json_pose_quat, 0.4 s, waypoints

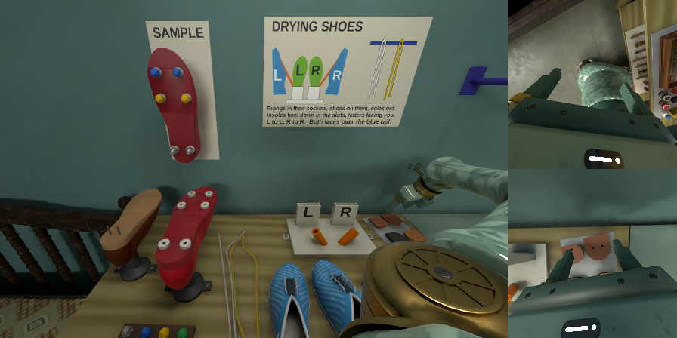R 87 -854 842, 34 -31 -89, -68 -73 -1, 73. L 313 177 724, 0 0 -100, 0 -100 0, 110. Base. Head -55 25. Camera 181 -76 1268, 52 -74 -42, -82 -57 0
{"right": {"position": [0.087, -0.854, 0.842], "rotation": [0.084, 0.904, -0.355, 0.224], "gripper": 0.073}, "left": {"position": [0.313, 0.177, 0.724], "rotation": [0.001, 1.000, 0.000, -0.001], "gripper": 0.110}, "base": [0.000, 0.000, 0.000], "head": [-0.959, 0.437]}

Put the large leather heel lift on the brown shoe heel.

{"right": {"position": [0.091, -0.865, 0.826], "rotation": [0.082, 0.906, -0.351, 0.224]}}
